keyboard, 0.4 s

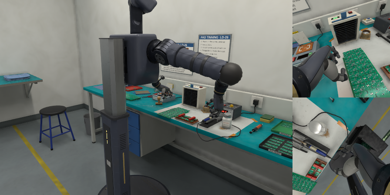R 388 434 1221, -48 64 60, 40 76 -51, 50, tips 15 15 124, 23 79 125, 7 79 125, -10 40 66, -21 39 60. L 178 482 1631, 30 91 -30, -70 0 -71, 25, tips 17 -19 107, 16 -75 108, 6 -43 75, -10 -40 66, -21 -39 59. Base. Camera 579, 0 28 96, 100 1 0

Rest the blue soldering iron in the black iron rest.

esc
